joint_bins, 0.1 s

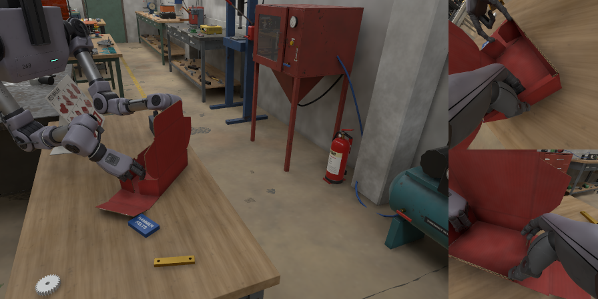R joints 15 -8 99 20 -80 9, 550 -109 861, -10 51 -85, 99 9 -6, 77, tips 15 0 124, 25 94 125, 5 91 125, -11 40 66, -27 38 59. L joints 29 -12 76 13 -96 -75, 557 130 817, 4 22 -97, -16 96 21, 3, tips 12 -33 125, 21 -51 124, 5 -52 122, -12 -43 55, -28 -40 51. Torso joints 456. Base. Camera 1231 -862 1447, -35 82 -45, 92 39 1

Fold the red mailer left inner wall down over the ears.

128 128 128 128 128 128 234 128 128 128 128 128 128 128 128 128 128 128 128 128 128 128 128 128 128 128 128 128 0 128 128 128 128 128 128 128 128 128 128 128 128 128 128 128 128 128 128 128
